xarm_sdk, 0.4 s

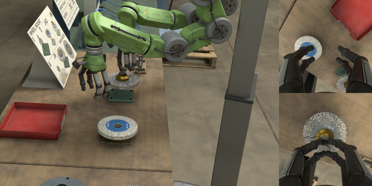R 377 75 134, 0 -1 -100, 66 -75 1, 14, tips 18 -16 146, 18 14 146, -18 6 143, -18 -5 143. L 398 392 173, 0 0 -100, 85 -53 0, 62, tips 18 39 147, 18 -39 147, -18 -39 147, -18 39 147. Base. Camera -144 1710 895, 24 -86 -45, -95 -29 6
right.set_servo_cartesian([377.0, 74.5, 133.6, 179.4, 0.4, 41.2])
right.set_gripper_position(94)
right.move_thumb(18.3, -15.5, 146.2)
right.move_index(18.4, 14.4, 146.4)
right.move_middle(-18.4, 6.3, 142.7)
right.move_ring(-18.4, -4.9, 142.7)
left.set_servo_cartesian([398.0, 392.3, 173.3, 180.0, 0.0, 58.3])
left.set_gripper_position(417)
left.move_thumb(18.4, 39.2, 146.6)
left.move_index(18.4, -38.7, 146.8)
left.move_middle(-18.4, -38.7, 146.8)
left.move_ring(-18.4, 38.7, 146.8)
base.move(0.0, 0.0, 0.0)

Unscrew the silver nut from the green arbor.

right.set_servo_cartesian([376.9, 74.9, 133.9, 179.6, 0.2, 39.7])
right.set_gripper_position(109)
right.move_thumb(18.3, -16.5, 146.2)
right.move_index(18.4, 16.1, 146.6)
right.move_middle(-18.4, 10.1, 142.6)
right.move_ring(-18.4, -8.5, 142.6)
left.set_servo_cartesian([397.9, 392.4, 173.2, 179.9, 0.0, 58.3])
left.set_gripper_position(420)
left.move_thumb(18.4, 38.6, 146.8)
left.move_index(18.4, -39.0, 146.8)
left.move_middle(-18.4, -39.0, 146.8)
left.move_ring(-18.4, 39.1, 146.8)
base.move(-0.1, 0.0, 0.0)
